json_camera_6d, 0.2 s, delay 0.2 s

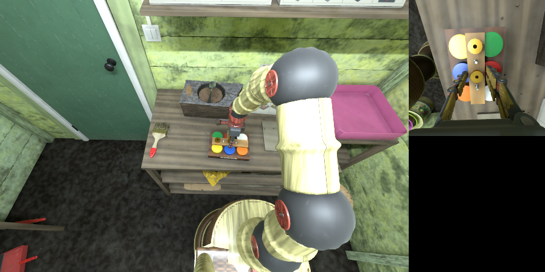R 144 26 962, -1 50 87, 9 -86 50, 50. Base. Head 2 60. Camera 1718, 0 -50 -86
{"arm": {"position": [0.144, 0.026, 0.962], "rotation": [-0.996, -0.084, 0.043, 0.094, -0.861, 0.500], "gripper": 0.050}, "base": [0.000, 0.000, 0.000], "head": [0.031, 1.040]}

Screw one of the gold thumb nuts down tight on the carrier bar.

{"arm": {"position": [0.143, 0.022, 0.954], "rotation": [-0.996, -0.085, 0.041, 0.094, -0.861, 0.500], "gripper": 0.050}, "base": [0.000, 0.000, 0.000], "head": [0.030, 1.040]}
